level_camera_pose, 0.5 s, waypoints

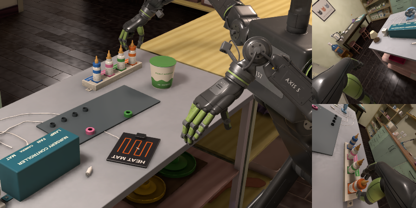R -69 875 2095, -2 100 0, -94 -1 -34, 39, tips 15 20 124, 24 74 125, 6 74 125, -10 40 66, -21 39 59. L 148 654 1061, 0 100 0, 90 0 43, 96, tips 15 12 123, 21 -106 124, 4 -106 125, -13 -107 122, -28 -104 102. Base. Camera 1840, 2 48 88, 100 -4 0
R483719774498600500406499466039t500500500i500500500m500500500r500500500l500500500 L537663515500600500590500543096t500500500i500500500m500500500r500500500l500500500 B500500500

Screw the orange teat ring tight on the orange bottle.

R483719773499600500430499428039 L537664515
